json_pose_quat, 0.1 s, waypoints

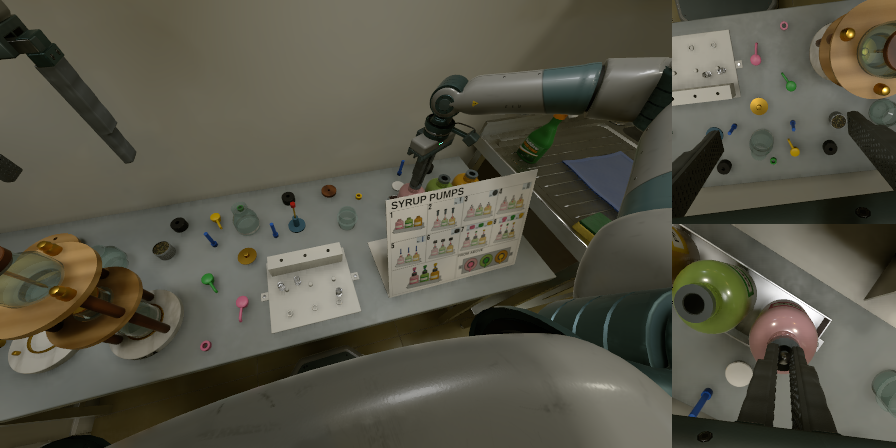R 574 -403 958, 0 0 -100, -37 93 0, 13. L 455 258 1281, 0 0 -100, 0 100 0, 128. Base. Head -15 55. Camera 125 -19 1489, 55 -15 -82, -26 -97 0
{"right": {"position": [0.574, -0.403, 0.958], "rotation": [0.001, -0.189, 0.982, 0.002], "gripper": 0.013}, "left": {"position": [0.455, 0.258, 1.281], "rotation": [0.001, 0.001, -1.000, 0.000], "gripper": 0.128}, "base": [0.000, 0.000, 0.000], "head": [-0.263, 0.961]}

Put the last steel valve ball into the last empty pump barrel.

{"right": {"position": [0.575, -0.403, 0.959], "rotation": [-0.001, -0.191, 0.982, 0.001], "gripper": 0.021}, "left": {"position": [0.455, 0.259, 1.280]}, "base": [-0.001, 0.000, 0.000], "head": [-0.278, 0.957]}
